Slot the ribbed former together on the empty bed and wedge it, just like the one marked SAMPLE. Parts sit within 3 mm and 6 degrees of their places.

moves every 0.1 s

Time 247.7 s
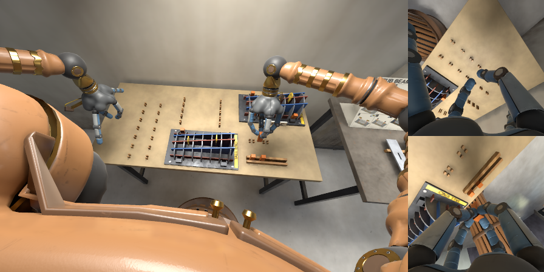C562 R566667347502588452490453413011t500492677i517500677m500523678r483499677e640582307 L393663366500600500400500508013t500517679i646500658m500484678r354500657e345531295 E517562

R448500529499500497500e447503543
R448499529499500497500e444502540
R448500529500500496500e440502537
R449502529500500496500i464501474m499461473e438503532
R456513525500500498500e442507525
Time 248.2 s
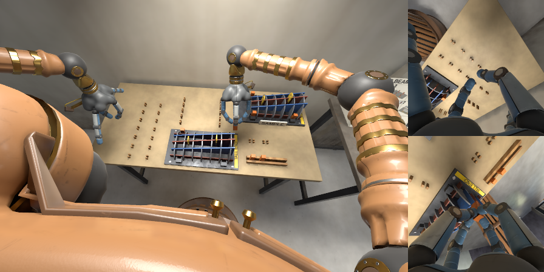C562 R537668364508586449486450414011t500492677i517500677m500523678r483499677e609584328 L393663365500600500400500508013t500517679i646500658m500484678r354500657e346531295 E517562

R466526519500500498500
R481536511
R494541503
R501538500e487518498
R502531498e489514499
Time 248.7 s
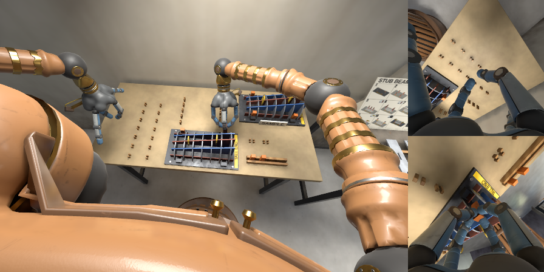C562 R530688368510585448485450415011t500492677i517500677m500523678r483499677e592593332 L394663365500600500400500508013t500517679i646500658m500484678r354500657e346530295 E517562

R502520499e492510499
R502511499
R501503499
hold
hold
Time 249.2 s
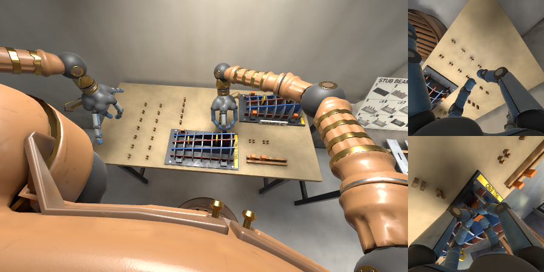C562 R530692368510586449486451414011t500492677i517500677m500523678r483499677e590596331 L394663365500600500400500508013t500517679i646500658m500484678r354500657e346530295 E517562

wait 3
R501499498
hold
hold
Rt499525481i464501474m499461472r537502473
hold
R501500499
R501502499501500500500
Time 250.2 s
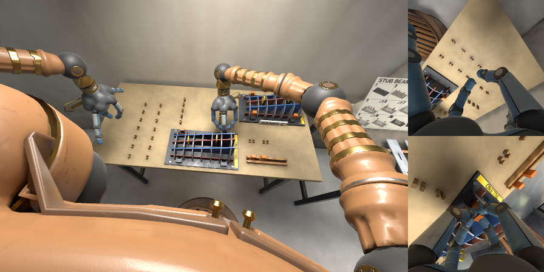C562 R530693368510586450486451414011t500492677i517500677m500523678r483500677e591596331 L394663365500600500400500508013t500517679i646500658m500484678r354500657e346530295 E517562

R501504498502500500500
R501504498
R501504498
R500504498
R500503499
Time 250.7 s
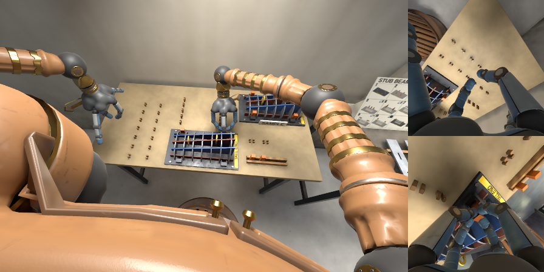C562 R530696368510586451486452413011t500492677i517500677m500523678r483500677e591598331 L394663365500600500400500508013t500517679i646500658m500484678r354500657e346530295 E517562

R500501499
R499500498
R499500498501500501500
R499499499501500502500
R501500499501500504500
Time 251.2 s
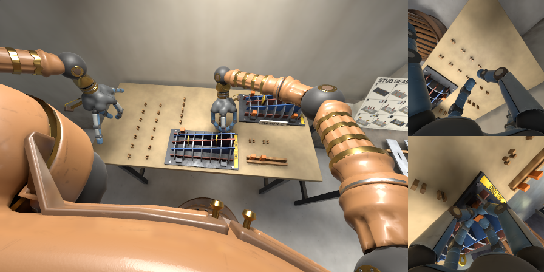C562 R529696368508587451487453413011t500492677i517500677m499523678r483499677e591598331 L394663365500600500400500508013t500517679i646500658m500484678r354500657e346530295 E517562

R503501498501500506500
R504502498501501507500
R505502497502501507500t499525482r537503472
R505503496503500506500
R504503496504500505500e513501495
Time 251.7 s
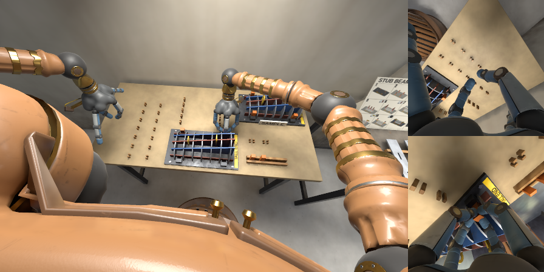C562 R531698367498589455492455411011t500492677i517500677m499523678r483500677e599601327 L393663365500600500400500508013t500517679i646500658m500484678r354500657e346530295 E517562

R503503496505500503500
R502502496504500502500t499525482
Rt499524482
R501500497t499525482
Rt499525482
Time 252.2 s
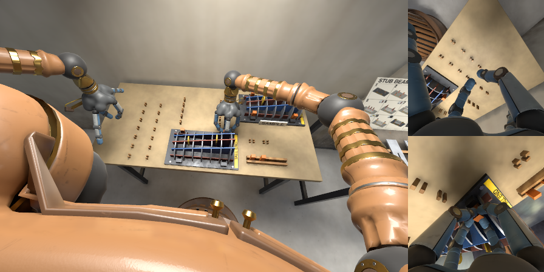C562 R532699367496591459493458409011t500492677i517500677m500523677r483500677e604601325 L393663365500600500400500508013t500517679i646500658m500484678r354500657e346531295 E517562

Rt499525482i465502475
Rt499515490i477501486m500475485r524502485
Rt500503498i496500498m500495498r505500498
Rt500499500i501500500m500501500r499500500
R501499497t500499500i501500500m500501500r499500500
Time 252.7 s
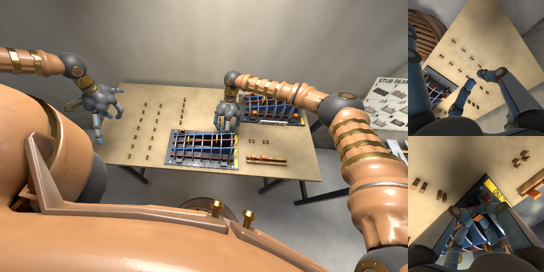C562 R532699367496591459493459409015t500490678i519499677m499524678r481499678e604601325 L394663365500600500400500508013t500517679i646500658m500484678r354500657e346531295 E517562

R501497498t500499499i502501499m500502499r499501499
R501493499t500498499i502501500m500503500r498501499
R501490502501500499500t500490500i507501501m500507500r494501500
R502493506t500486501i507500502m501509501r493500501
R502499507t500490501m501506501r496500501
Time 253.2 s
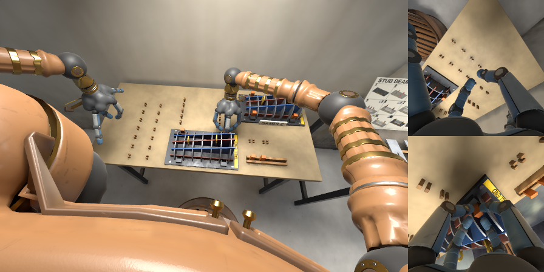C562 R532696369497591459492459409035t500478678i525500678m500532678r474500678e604599326 L393663365500600500400500508013t500517679i646500658m500484678r354500657e346531295 E517562

R501504504i501500501m500501501r500500501
R501505500i499500500m500497500r502500500
R501505498i498500500m500495500r502500500
R501503498m500495500r501500500
Rm500495500
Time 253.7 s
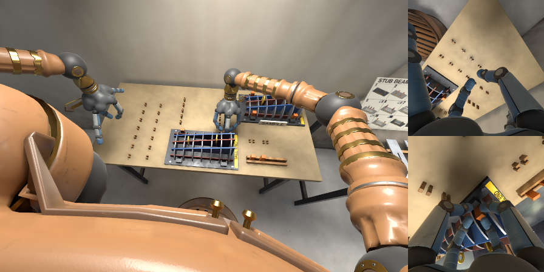C562 R532698370497591459492459409034t500476678i525500679m500530679r475500679e602600326 L393663365500600500400500508013t500517679i646500658m500484678r354500657e346531296 E517562

Rm500494500
hold
Rm500494499
R501501499
R501498498m500493498
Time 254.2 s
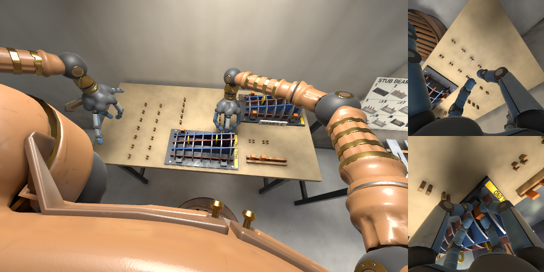C562 R532698370497591458492458409032t500476678i525500679m500528680r475500679e602600326 L394663366500600500400500508013t500517679i646500658m500484678r354500657e346531296 E517562

R501493498
R501486499e503491502
R501478499e504487503
R500471498m499500500e504486503
R503465497m500502500e508483502
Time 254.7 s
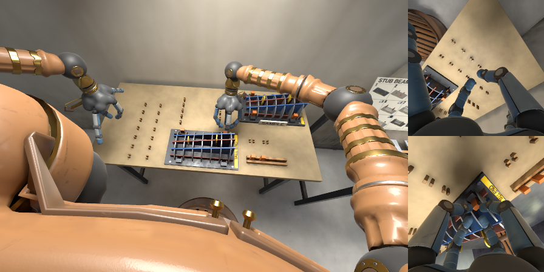C562 R532687369497591460492459409027t500476678i525500679m500522678r475500679e606595327 L393663365500600500400500508013t500517679i646500658m500484678r354500657e346531295 E517562

R509459493499500501500m500502500e515481499
R519463485m500501500e525483493
R533480473498500500500e535491484
R545495464497500500500e542498476
R549500461e544500471
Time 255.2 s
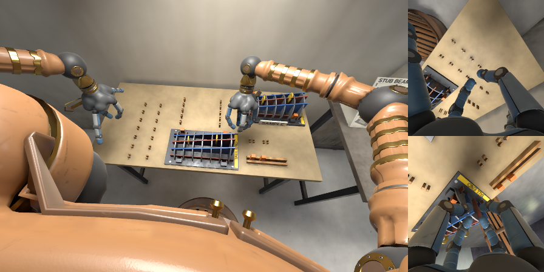C562 R545675359496591458492458409028t500476678i525500679m500524678r475500679e624588319 L394663365500600500400500508013t500517679i646500658m500484678r354500657e346530295 E517562

R548500461497500501500e542501468
R548500461496500500500e539500467
R548501461e537498466
R547501462497500500500e535498464
R542508465e528501467
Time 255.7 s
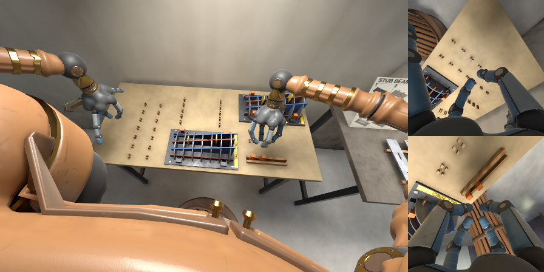C562 R573676337496589455492455411028t500476678i525500679m500524678r475500679e647587299 L393663366500600500400500508013t500517679i646500658m500484678r354500657e345531295 E517562

R531523474498499500500
R519534484498499500500
R508533494
R502526498
R500516499
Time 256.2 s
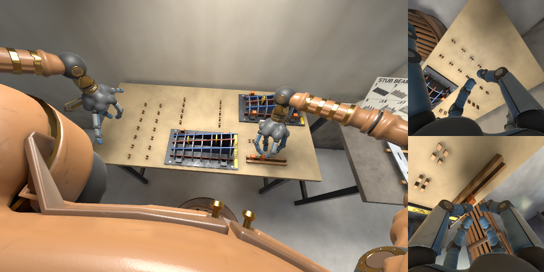C562 R580691331496588453493452412028t500476678i525500679m500524678r475500679e650594292 L393663366500600500400500508013t500517679i646500658m500484678r354500657e345531296 E517562

R500508499
R501503498
hold
hold
hold
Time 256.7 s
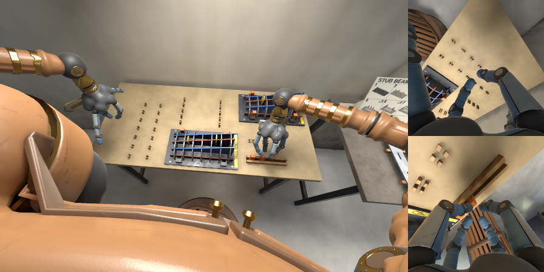C562 R580693331496588453493453412028t500476678i525500679m500524678r475500679e649596292 L393663366500600500400500508013t500517679i646500658m500484678r354500657e345531296 E517562

R501505498e498500503
R501511497
R501516497
R501519498
R501517498501501500500
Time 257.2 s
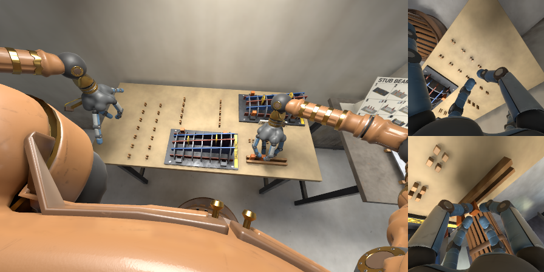C562 R580700331496588453493453412028t500476678i525500679m500524678r475500679e648599292 L393663366500600500400500508013t500517679i646500658m500484678r354500657e345531296 E517562

R501512498
R501505499
Rm500500501
Rr499499501
hold
Rt500502500i498500500m500497500r500499501
R501501498t500504501i496500501m500495500r504499501
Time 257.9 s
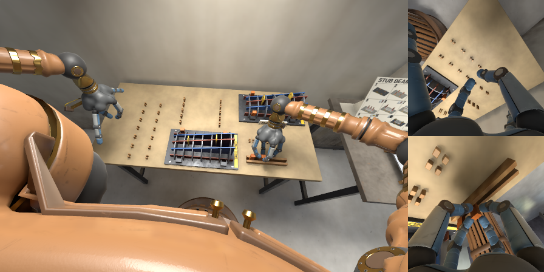C562 R580702331495589454492453412026t500477678i524500679m500523679r477501679e648600291 L393663366500600500400500508013t500517679i646500658m500484678r354500657e345531296 E517562

R501502498i496500500m500495499
Rt500505500i495500500m500494500r505499500
Rt500506500i494500500m500499500r499499500
Rt500506500
Rt500506500i500500499
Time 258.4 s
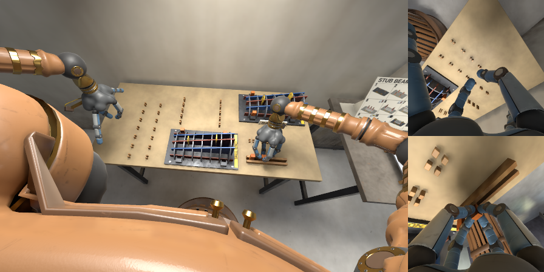C562 R580703331495588454492453412017t500484680i519500680m500520680r480501679e648601291 L393663366500600500400500508013t500517679i646500658m500484678r354500657e345531296 E517562

R500500499t500506496i490500494m500488494r511498495
Rt500515489i474500483m500471483r526498485
Rt500525481i461500472m500459470r538499473
Rt500521486i467501478m500466477r532500479
Rt500518488i470501480m500470480r529500481
hold
R501498499
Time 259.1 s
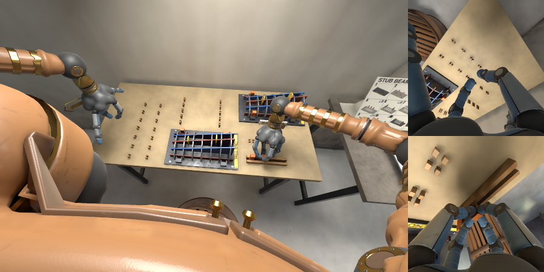C562 R580703331496589454492454412012t500486678i517499678m500518679r482501678e648601291 L393663366500600500400500508013t500517679i646500658m500484678r354500657e345531296 E517562

R501496499
R500489499
R500481499e502488504
R501467499e505480504
R501454499t500520487i468502479m500468479r531501480e507477502
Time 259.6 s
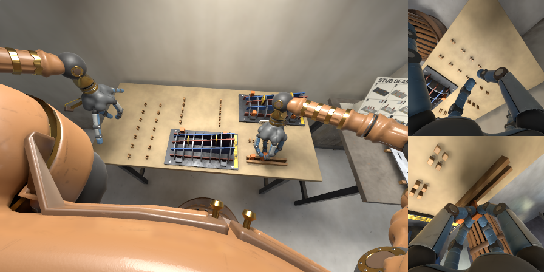C562 R580694331496589454492454412012t500486678i517499678m500517678r482501678e650595291 L393663366500600500400500508013t500517679i646500658m500484678r354500657e345531295 E517562

R500444499t500523485i465502475m500465475r534501476e508474501
R498441498500502499500t500525482i461502471m500461471r538501472e508471501
R487448498502510496500t500526481i460502469m500460469r539501470e504474504
R475459497503519492500e500477508
R467475497505525490500
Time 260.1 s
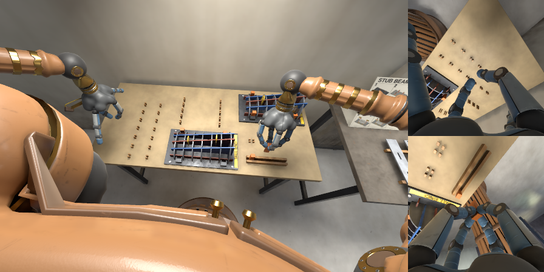C562 R576669331495590458481457412011t500486678i517499678m500517678r483501678e654581292 L393663366500600500400500508013t500517679i646500658m500484678r354500657e345531296 E517562

R463489497506527489500
R463497497506527489500
R463498497507528489500e485497520
R462499497508529490500e482496522
R462499496508528491500e480497523
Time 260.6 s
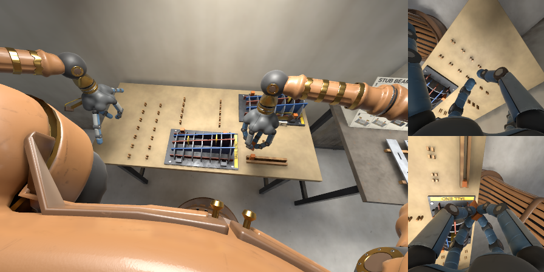C562 R556664330497596472431478431011t500486677i517499678m500517678r483501678e646578302 L393663366500600500400500508013t500517679i646500658m500484678r354500657e345531296 E517562

R463499496507528492500
R463499497508529493500
R463499497508530494500
R463499496508530494500
R462499496508529495500e468504525
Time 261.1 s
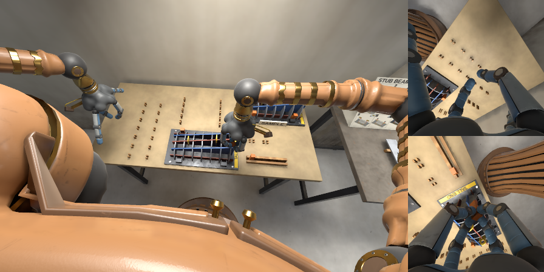C562 R533664330501599488402499482011t500486677i517499678m500517678r483501678e632580315 L393663366500600500400500508013t500517679i646500658m500484678r354500657e345531296 E517562

R462498497509529496500
R463498497510530497500
R463499496510530498500i460503470m499460470
R463500496510529499500
R463500496510529500500
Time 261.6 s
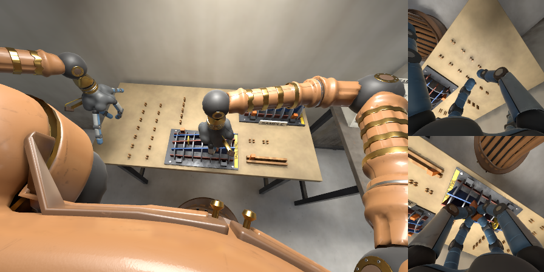C562 R512664329505600504407503537011t500486677i517499678m500517678r483501678e612585327 L393663366500600500400500508013t500517679i646500658m500484678r354500657e346531296 E517562

R462499496511529501500e456512516
R462499496511529502500e454512514
R463499497511529503500e454514511
R463499496511529504500e454517508
R463499496511528505500e451504509
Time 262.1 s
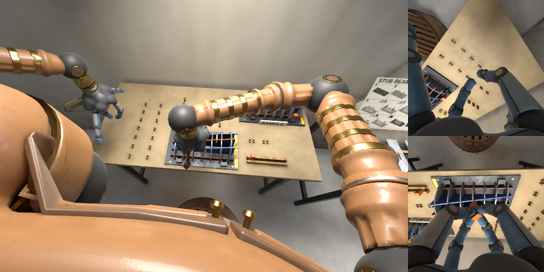C562 R491664329509598520441489580011t500486677i517499678m500517678r483501678e587592334 L394663366500600500400500508013t500517679i646500658m500484678r354500657e346531296 E517562

R463500496512528505500e448490511
R463502496512528505500e444483510
R463506496512528506500e444482507
R467518497511525505500e447494501
R473530498509520504500e457512495
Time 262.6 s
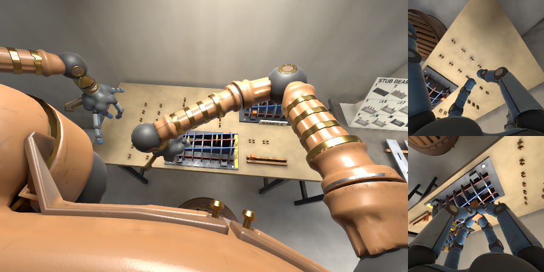C562 R473667328514593534486468594011t500486677i517499678m500517678r483501678e557587337 L394663366500600500400500508013t500517679i646500658m500484678r354500657e346531296 E517562

R485539498505512503500e475523492
R496541498502504502500e491524492
R502538498t500525482m499460468r539502470e498519494
R503531498
R501520499
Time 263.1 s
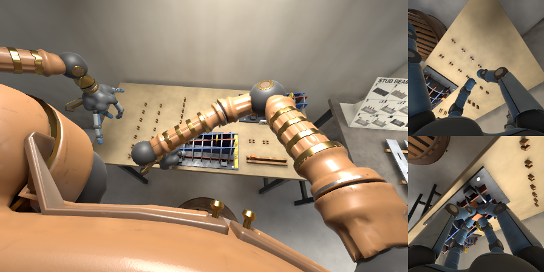C562 R467689328517591538501462592011t500486677i517499678m500517678r483501678e550598334 L394663366500600500400500508013t500517679i646500658m500484678r354500657e346530296 E517562

R500511498
hold
hold
R502499499
hold
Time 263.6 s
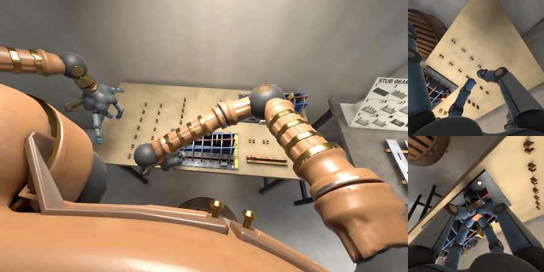C562 R467692328517591538501462592011t500486677i517499678m500517678r483501678e551600333 L394663366500600500400500508013t500517679i646500658m500484678r354500657e346530296 E517562

hold
hold
R500500499500501500500
R500502501499501500500
R501503502497501500500
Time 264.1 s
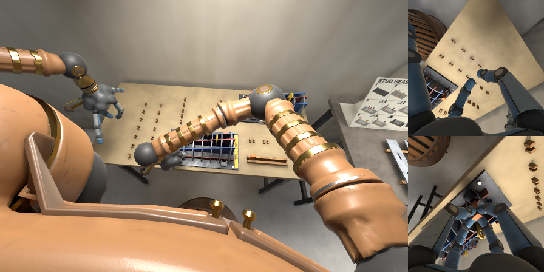C562 R467693328517591537502463593011t500486677i517499678m500517678r483501678e551600333 L394663366500600500400500508013t500517679i646500658m500484678r354500657e346530296 E517562

R501504501
R501504500
R501504499
R500503499
R499501499
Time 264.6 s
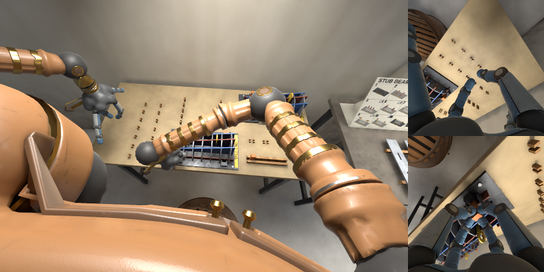C562 R467695329517592535502465593011t500486677i517499678m500517678r483501678e551602332 L394663366500600500400500508013t500517679i646500658m500484678r354500657e346530296 E517562

R499500499t500525483i460504470m499459468r540502470
R499500499
R499500499501500502500
R502500499501500504500e507499501
R504501499500500506500e515499502
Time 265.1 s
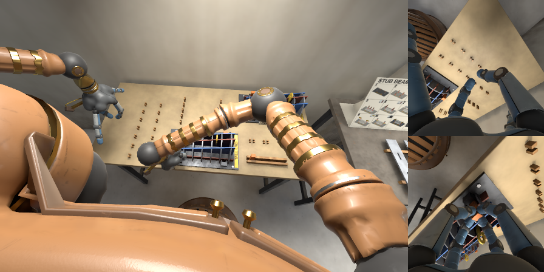C562 R467696329514593535504464593011t500486677i517500678m500517678r483501678e552602333 L394663366500600500400500508013t500517679i646500658m500484678r354500657e346531296 E517562

R505502499500500507500
R505503499501500507500
R505502498501500507500
R505503498501500505500
R503504498500500503500
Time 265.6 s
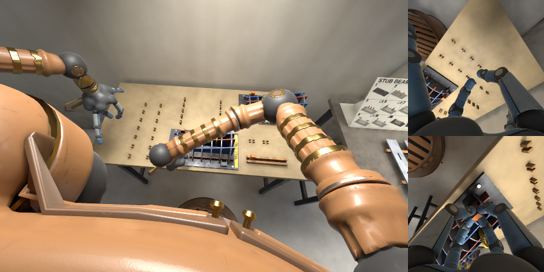C562 R468698329504593536507464593011t500486677i517500678m500517678r483501678e561604332 L394663366500600500400500508013t500517679i646500658m500484678r354500657e346531296 E517562

R502504499
R502504499
R501504499
R501504499
R501504499
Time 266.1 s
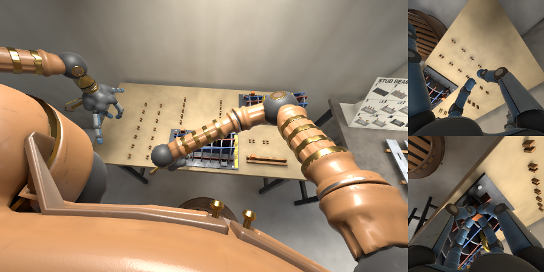C562 R469700329503593536508464593011t500487677i517500678m500517678r483501678e563606332 L394663366500600500400500508013t500517679i646500658m500484678r354500657e346531296 E517562

R501505499
R501505499500500500500t500524483m499460469r539502470
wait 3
Rt500513492i476502486m499475485r524501486
R501504499t500501499i497500499m500497499r503500499
Rt500499500i501500500m500501500r499500500
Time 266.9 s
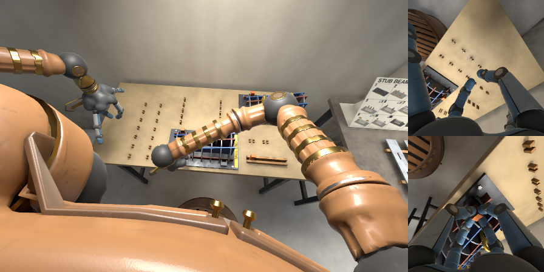C562 R469700329503593536508464593012t500487677i518501679m500519679r482502678e563606332 L394663366500600500400500508013t500517679i646500658m500484678r354500657e346531297 E517562

R501503499t500498500i501500500r499500500e497498501
Rt500498500i500500499m500501499r498499500
R501499500t500497500i501500499m500501499r496499501
R501492500t500493500i504500499m500505499r492499501
R501483499t500493501i505499499r491499502
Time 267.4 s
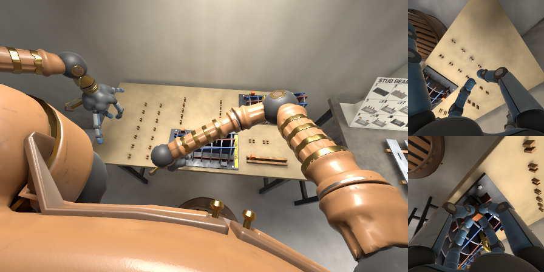C562 R469699329503593536508464593020t500482677i522501678m500522678r479501678e563604332 L394663366500600500400500508013t500517679i646500658m500484678r354500657e346530296 E517562

R501473498t500495501i503499500m500503500e501486505
R501464498t500497501r499499501e501481507
R502454499500498499500m500500501r502499501e504475509
R506450500499495498500r502500500e508472509
R517462501496486497500e522469508
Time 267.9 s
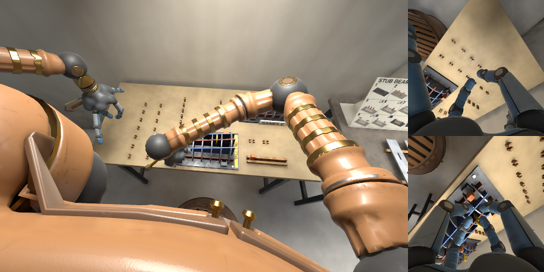C562 R470678329502593536504464593029t500476679i525500678m500525679r475500679e566593336 L394663366500600500400500508013t500517679i646500658m500484678r354500657e346531296 E517562

R528480501493476495500e534471505
R534492502492471493500e538474502
R535497502492471493500e538475500
R534499501492471494500e536475498
R533500501492470494500
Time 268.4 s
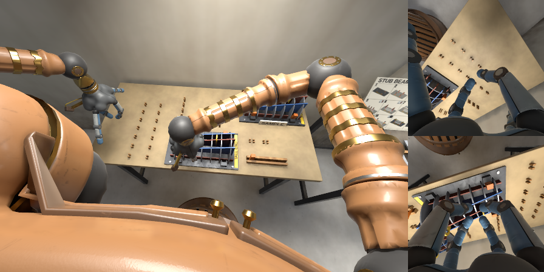C562 R486673330498597523454479586029t500476679i525500678m500525679r475500679e586578337 L394663366500600500400500508013t500517679i646500658m500484678r354500657e346531296 E517562

R533500501492470494500
R534499502492470495500
R534499502492470497500e531477492
R535500501492470498500
R534499501493470499500
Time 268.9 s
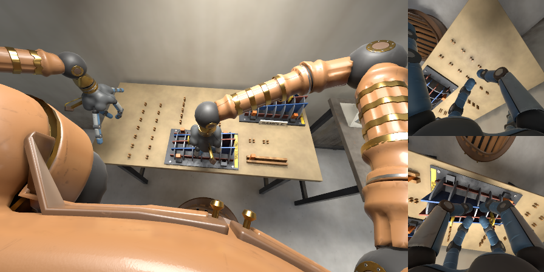C562 R504673331496600507412494548029t500476679i525500678m500525679r475500679e604566333 L394663366500600500400500508013t500517679i646500658m500484678r354500657e346530296 E517562

R534499502493470499500
R534500502493470500500e527487488
R533500501493470501500e525488487
R533499501493470502500e526493486
R534499502493469503500e525496485 Le500501502
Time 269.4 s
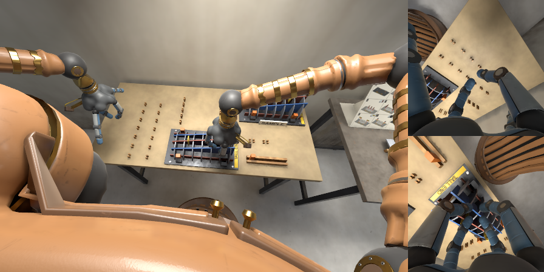C562 R522673331495600492400495493029t500476679i525500678m500525679r475500679e620560325 L394663366500600500400500508013t500517679i646500658m500484678r354500657e346531296 E517562

R534499502493469504500e525496485
R534501501493470505500e523500485
R534500501493470506500e521505485
R533500501494470507500e520505485
R533500501494471508500
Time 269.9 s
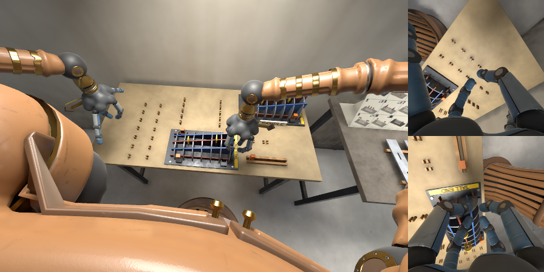C562 R539673332494597477418482446029t500476679i525500678m500525679r475500679e633560316 L393663366500600500400500508013t500517679i646500658m500484678r354500657e346531296 E517562

R534500501494471509500
R533500501494471510500
R533501501494471510500e510510490
R533503501494471510500e508509492
R532508502494472509500e506513494
